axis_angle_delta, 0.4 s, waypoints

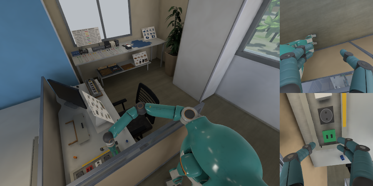R 567 -315 847, -1 -1 -100, 16 -99 1, 57, tips 0 -38 145, 12 36 147, -12 37 147. L 355 237 1119, 1 0 -100, 100 -9 1, 73, tips 0 46 145, 12 -44 147, -12 -44 147. Base. Camera 463 126 1815, -21 -72 -66, -96 30 -3

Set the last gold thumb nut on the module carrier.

right position: 1.1 -0.5 -2.2; rotation: -0.05 -0.04 1.00 6.4; gripper: 5.7; thumb: 0.0 0.0 0.0; index: 0.0 0.0 0.0; middle: 0.0 0.0 0.0
left position: -0.1 0.0 0.0; rotation: 0.99 0.14 -0.08 0.2; gripper: 7.4; thumb: 0.0 0.1 0.0; index: 0.0 -0.1 0.0; middle: 0.0 0.0 0.0
base: 0.0 0.0 0.0
